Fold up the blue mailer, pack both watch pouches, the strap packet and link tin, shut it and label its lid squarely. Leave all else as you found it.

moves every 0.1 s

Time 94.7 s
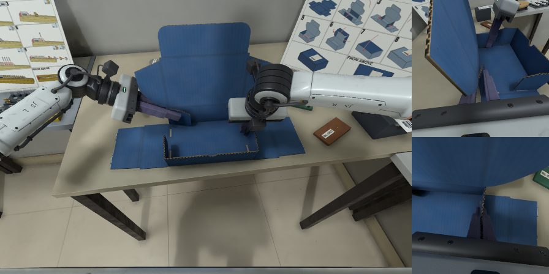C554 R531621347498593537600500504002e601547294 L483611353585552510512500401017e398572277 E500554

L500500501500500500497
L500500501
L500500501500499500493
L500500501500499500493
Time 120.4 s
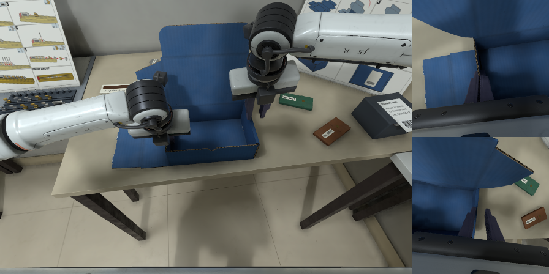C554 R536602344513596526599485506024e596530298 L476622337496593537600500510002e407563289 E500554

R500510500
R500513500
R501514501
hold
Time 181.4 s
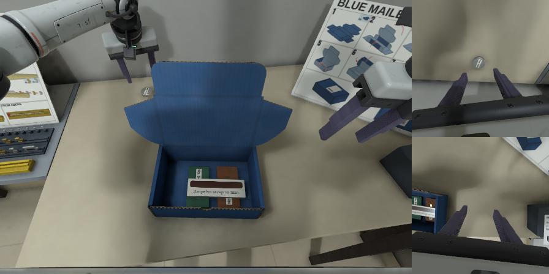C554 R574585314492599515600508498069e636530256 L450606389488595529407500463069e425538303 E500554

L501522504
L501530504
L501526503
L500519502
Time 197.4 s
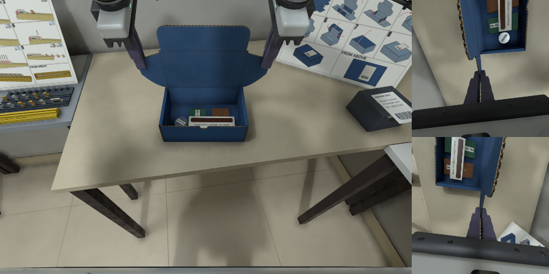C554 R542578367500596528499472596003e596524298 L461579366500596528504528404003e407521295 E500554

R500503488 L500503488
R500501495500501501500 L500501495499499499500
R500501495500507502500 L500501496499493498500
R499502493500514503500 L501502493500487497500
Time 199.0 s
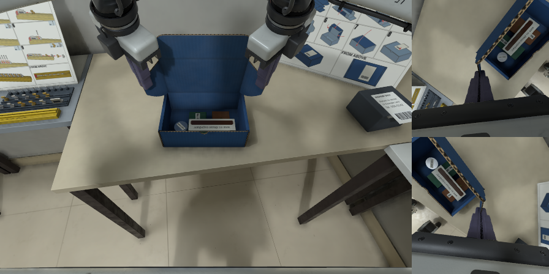C554 R537583352504596527574479564002e599527297 L466583352497596527575520437002e404523294 E500554

R493503494499516503500 L507503495499484497500
R493503494499516503500 L507503495499484497500
R493504494499516503500 L507503495499484496500
R492504495499516504500 L507503495499484496500
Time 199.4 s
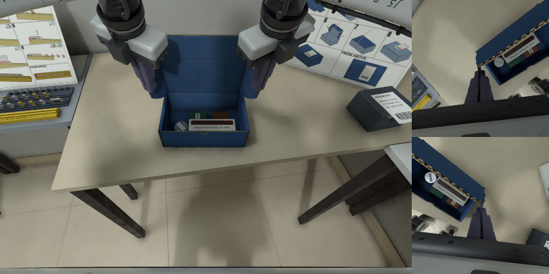C554 R534583350504597526589485543002e597528297 L469584350497597526590514458002e406524295 E500554

R492504495499516504500 L507503496498484496500
R492504496498516504500 L508503496498484496500
R492504496498516505500 L508503497498484496500
R492504497498516505500 L508503497498485495500
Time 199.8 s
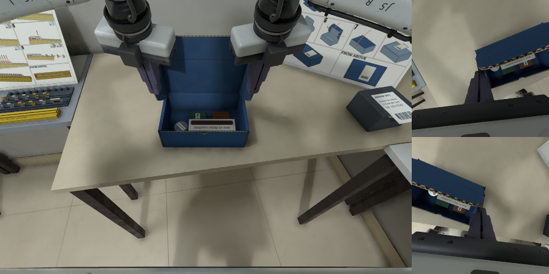C554 R531584349502597525598493520002e596530298 L472584349498597525598507481002e407525296 E500554

R492504497498516505500 L508503498498485495500
R492504498498516505500 L508504498498485494500
R492504498497516506500 L508504498498485494500
R493505498498514506500 L507504498499486494500e500500500
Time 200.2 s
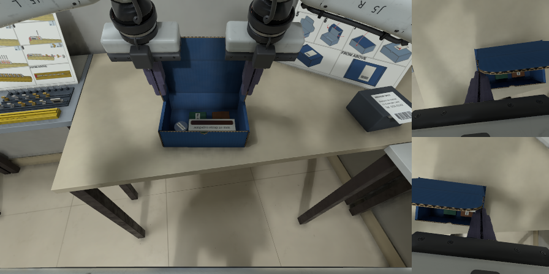C554 R527584348499597524600502495002e594531299 L475585348501597525600498505002e409526297 E500554

R496509495505508504500 L504509495504492496500
R500514492511501501500 L500513492511499499500
R502516491513498499500 L498516492514502500500
R502517492513498499500 L498516492513502500500
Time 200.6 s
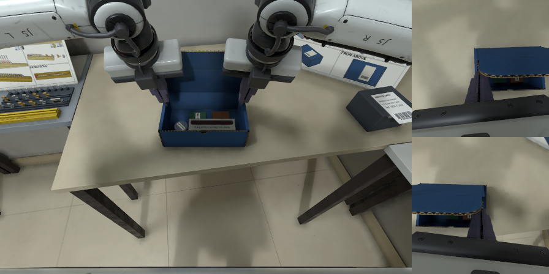C554 R526588345499592540599506490002e599534297 L476589345502591541599494510002e404527294 E500554

R502517493513497498500e510507494 L498516493513502501500e494506496
R502517494513497497500e507508495 L498516493513503502500e492510495
R502515495512497498500e506509496 L498515495511503502500
R502513496510498498500 L498513496509502502500
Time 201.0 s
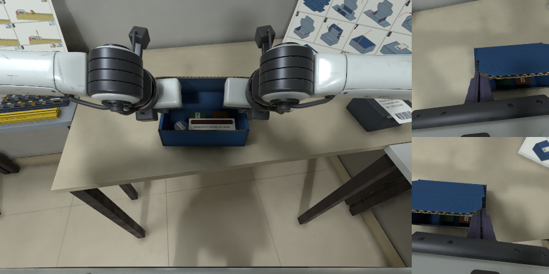C554 R527595343499580560600504496002e603538295 L476595343501580560600495504002e401532293 E500554

R502511497507499498500 L499510497507502501500
R501509498505499499500 L499508497505501501500
L500505498
R501503500499500500500 L500502499499501500500
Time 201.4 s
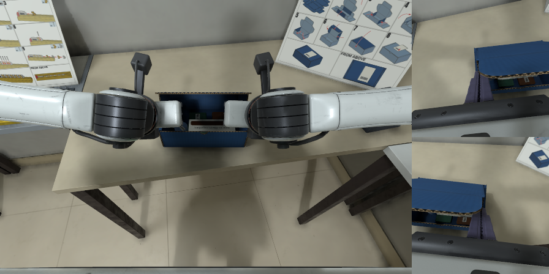C554 R527599342499573568600503498002e603542294 L475599342500573568600497503002e401536293 E500554

hold
hold
R501502500498500500520
hold
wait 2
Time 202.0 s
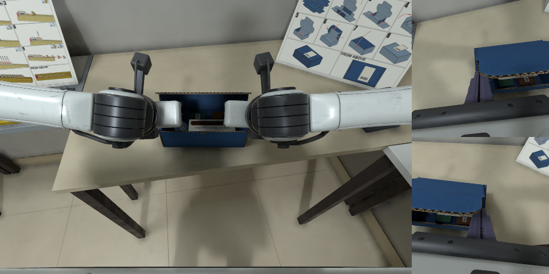C554 R528599342499573568600503498003e603542294 L475599342501573568600497502002e401535293 E500554

hold
hold
R499498499500500500500
R499491492
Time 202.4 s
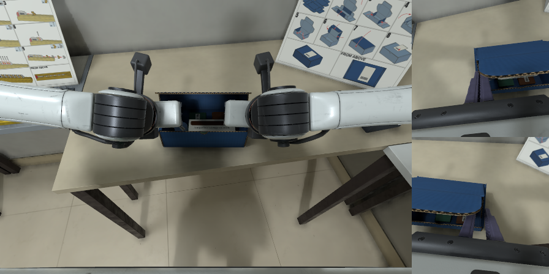C554 R528599341499574567600503498022e603542294 L475599342501573568600497502002e401535292 E500554

R500484486500499500507
R505484485499497502500
R511487489498495504520
R519496496497492507500
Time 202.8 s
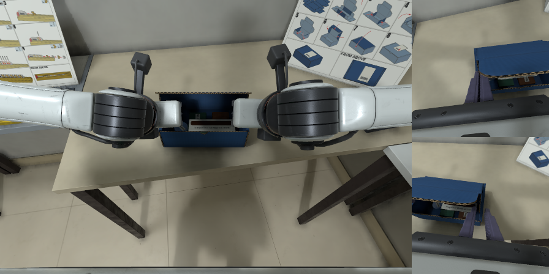C554 R530592336494575566600506502022e609539290 L475599342501573568600497502002e401535292 E500554

R525504503496488511535
R524506509496486512500
R520504514496486512540
R517504516495486512540
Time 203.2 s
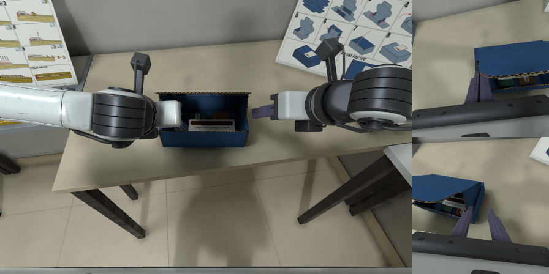C554 R540594339469576558595523520051e629538269 L475599342501573568600497502002e401535292 E500554

R516504517496486513536
R514503518497486513500
R511502520497486512516
R504501522496486512500
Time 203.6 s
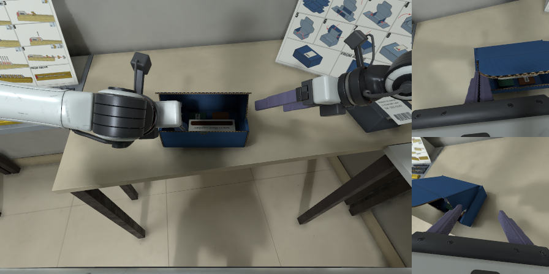C554 R546596347445571544583542537104e633538262 L475599342501573568600497502002e401535293 E500554

R496500524496486512508
R492500525497486512500 L500502500
R489499525497486512500
R482498523496486512500
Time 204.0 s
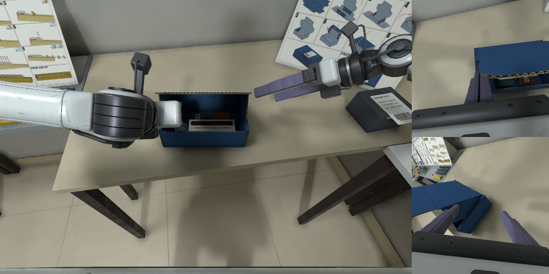C554 R543596358425560526564559550112e625546273 L475599342501573568600497502002e401535293 E500554

R474498521496486512500
R464497518497487512500
R456497515497488511500
R450500511498491508500
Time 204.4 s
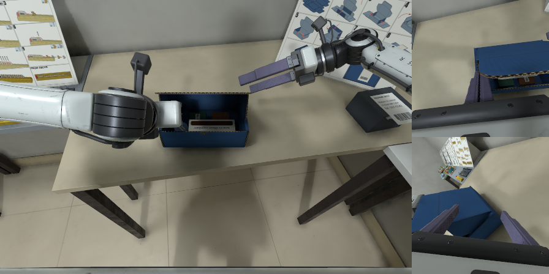C554 R528594366411546504540572557112e605553290 L475599342501573568600497502002e401535292 E500554

R448504507499496504488
R449507503499499501500
R452509501500500500480
R463511500
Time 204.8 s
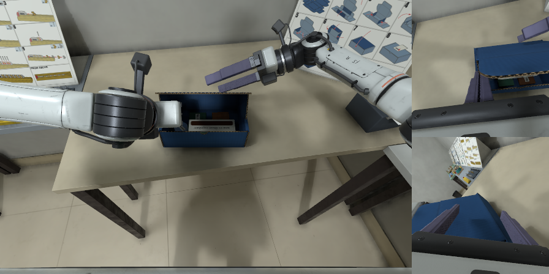C554 R505596367409542499534574558100e589556297 L475599342501573568600497502002e401535293 E500554

R477511499
R490508498
R497505497
hold
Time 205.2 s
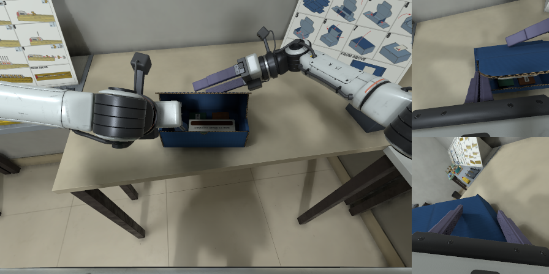C554 R499600366409542500534574558092e587559297 L475599342501573568600497502002e401535293 E500554

hold
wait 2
L500502500499500500520
hold
hold
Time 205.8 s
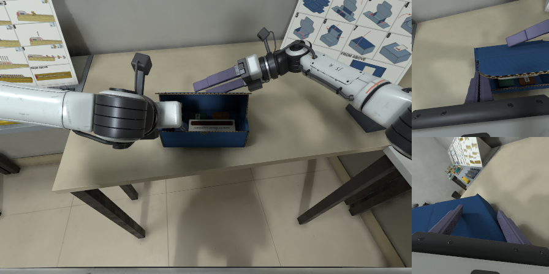C554 R499600366409542500534574558092e587559297 L475599342500573568600498502002e401536293 E500554

hold
hold
hold
L500498499
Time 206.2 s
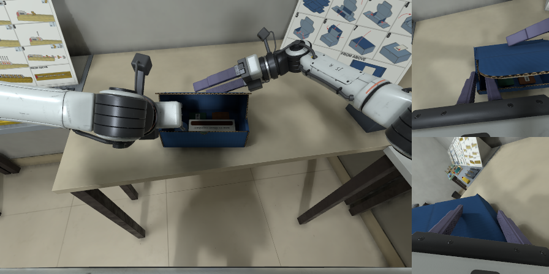C554 R499600366409542500534574558092e587559297 L475599341501574567600497502022e401536292 E500554

L500491493
L498484487500500500490
L493482485
L487483486499500500485
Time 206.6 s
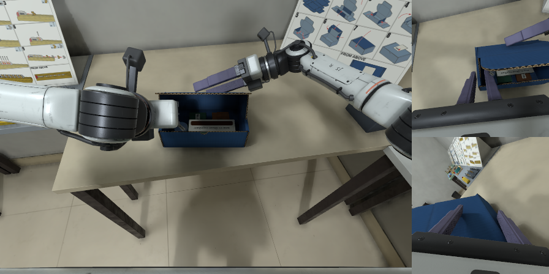C554 R499600366409542500534574558092e587559297 L474594337501574567600497502014e399533291 E500554

L478481488498500500500
L474476490498500500495
L483467487497500501500
L498458485497500501500e497472494
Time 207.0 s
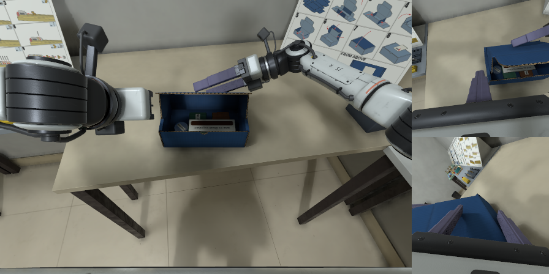C554 R499600366409542500534574558092e587559297 L465582331501576565600497502000e390527283 E500554

Re503497501 L513457485496501501500
L524463488496501501500
L537474493496500501500
L546485497496500501500
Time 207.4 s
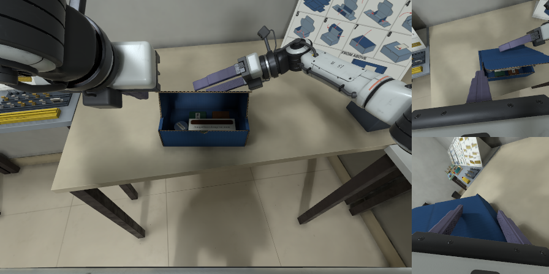C554 R499599366409542500534574558092e588557298 L475566326501580561600498501000e399514289 E500554

L551492499497501501500
L551496499498501501500e554488521
L551501499e553490516
L547504500
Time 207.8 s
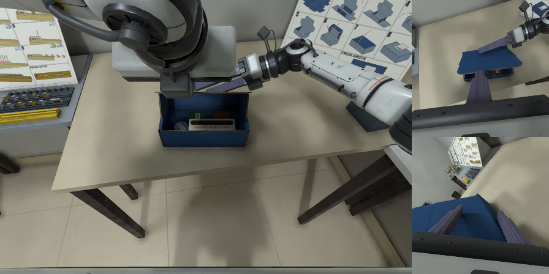C554 R499599366409542500534574558092e588557298 L497564325500582558600500500000e423509298 E500554

L529504500500500499500
hold
L500500501
hold
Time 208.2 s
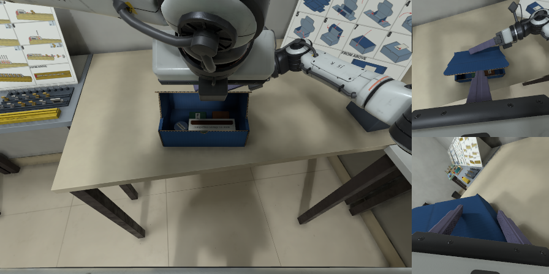C554 R499599366409542500534574558092e588557298 L505565325500582557600500500000e431509300 E500554

hold
L500503504
R501500500 L500506508
L501507509
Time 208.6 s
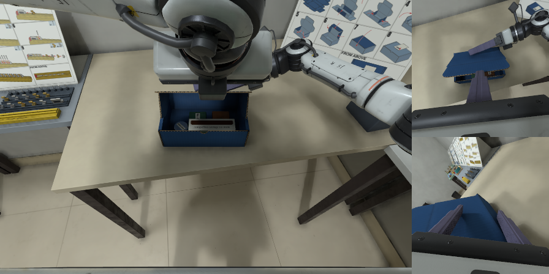C554 R499599366409542500534574558092e588557298 L505566327500582557600499500000e430510300 E500554

L501508507
R500501500 L501513498503501500500
R500503500 L500520488506500500500
R500505500 L500524486507500500500
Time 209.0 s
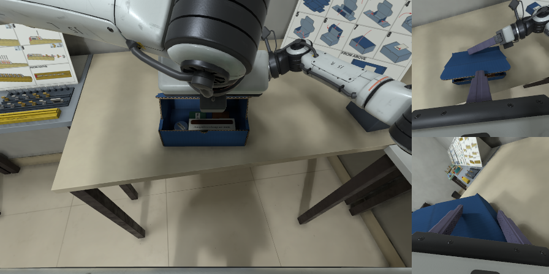C554 R499600366409542500534574558092e588557298 L505572326501579561600499500000e432512301 E500554

R500505500 L500525488506500500500
R499505500 L500525491504500500500
R499505499 L500525495503500500500
R499504499 L500525498
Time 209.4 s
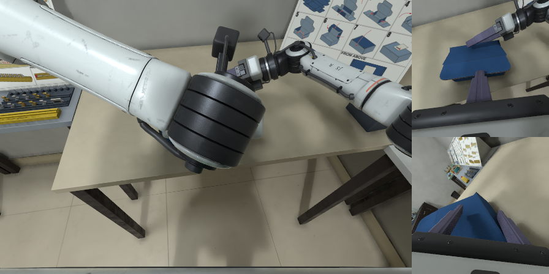C554 R500601367409542500534573559092e587558298 L505582321501574567600499499000e436517303 E500554

R499504498 L500526502
R499504498 L500524507
L500520511
L500518514e499506501
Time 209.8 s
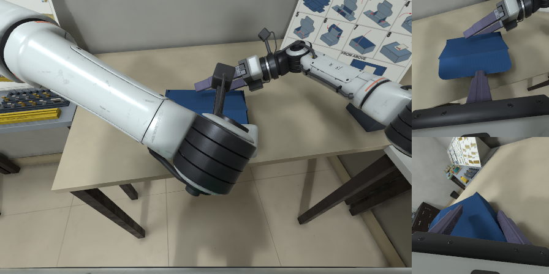C554 R500601368410543501535573560093e586558298 L505591321501575566600500499000e437523304 E500554

L500516515
L500513513500500500500
L500511513498500500500
L500508513493500500500
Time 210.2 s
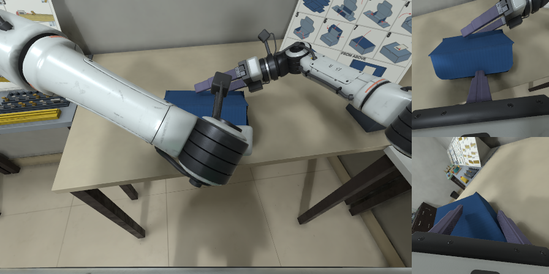C554 R500602367409542501535573559092e587558298 L505598326501576565600500499000e436525304 E500554

R498502496 L500504513489500500500
L500503512487499500500
L500503511485499500500
L499503510484500500500
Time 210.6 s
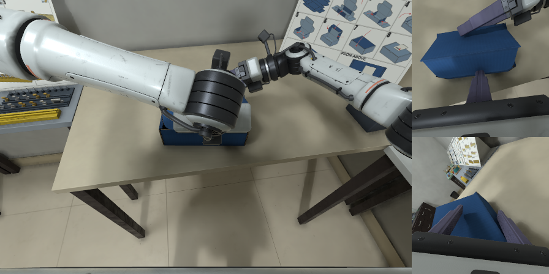C554 R500602367409542501535573559092e587558297 L505600330500587549600500500000e432526304 E500554

R498502497 L500503509484500500500
R498505497 L500504506485500500500
R498509497 L500505503485500500500
R499510497 L499505501487500500500
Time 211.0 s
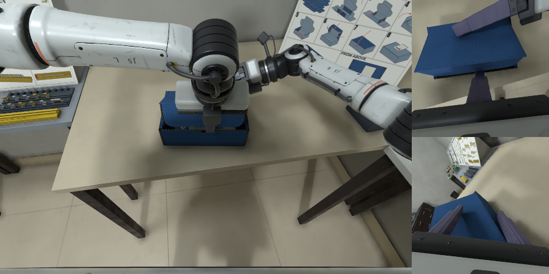C554 R499603367409542501534573559092e586559297 L505601332500596526600500500000e432528304 E500554

R499511497 L499504500491500499500
R499511497 L500503500495500499500
R499511498 L500502501
R500509498 L500501501
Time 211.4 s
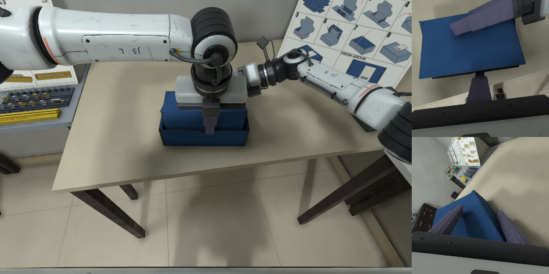C554 R499606367409541501534574558093e585560297 L505603331500599517600500500000e432530304 E500554

R500508498
hold
hold
L500491496
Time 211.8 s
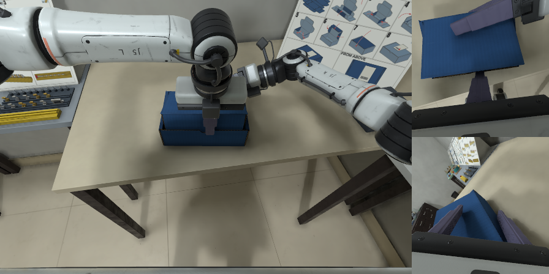C554 R499606367409541500534574558093e584561298 L505603331500599517600500499000e432530304 E500554

L500479492
L500467493
L500462501
L500472517498500500500
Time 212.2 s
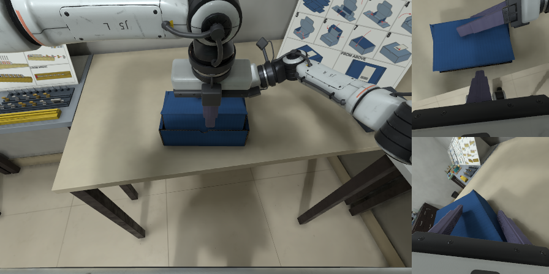C554 R499606367409541500533574558093e584561298 L505590329501598518600499500000e431523303 E500554

R500506498499500499511 L500488529497500500500
L500507524496500500500
R500506499500500498500 L500522512496500500500
R500502501 L500526504
